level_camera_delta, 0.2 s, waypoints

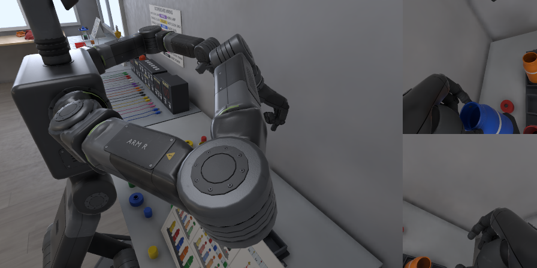R 160 324 509, 2 100 -4, 95 -1 30, 28, tips 15 17 124, 15 76 125, 6 44 74, -10 41 66, -21 39 60. L 108 389 730, 0 100 0, -92 0 40, 23, tips 14 -20 124, 15 -72 126, 7 -45 63, -10 -43 56, -22 -42 51. Base. Camera 732, -1 56 83, 100 1 0

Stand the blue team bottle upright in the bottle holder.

R500500500500500500499t500500500i500500500m500500500r500500499l500500500 L514505442500516499485t503476494i503524493m500501501r500501500l501500500 B500500500
